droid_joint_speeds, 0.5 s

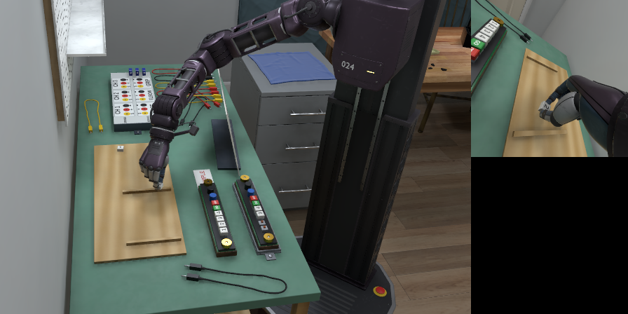R joints 23 58 -38 81 68 -38 -10, 498 -356 61, 0 -1 -100, 96 30 0, 5, tips 13 28 104, 13 52 105, 5 38 52, -8 35 47, -18 35 43. Torso joints 712. Base. Camera 1384 378 896, -73 -42 -54, -54 84 7

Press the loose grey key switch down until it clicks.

[0.00, -0.10, -0.03, -0.16, 0.11, 0.07, -0.23, 1.00, 0.000, 0.000, 0.000, 0.000, 0.000, 0.000, 0.000, 0.000, 0.000, 0.000, 0.000, 0.000, 0.000, 0.000, 0.000, 0.000, 0.000, 0.000, 0.000]
